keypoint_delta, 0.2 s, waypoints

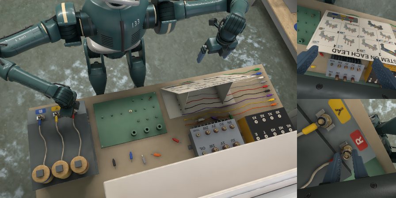R -243 1070 376, -4 100 9, 10 -8 99, 22. L 366 806 543, 0 100 0, 97 0 25, 110. Base. Camera 1987, 11 92 38, 99 -11 0

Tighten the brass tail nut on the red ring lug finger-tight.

R501500500514500501482499499 L500500500
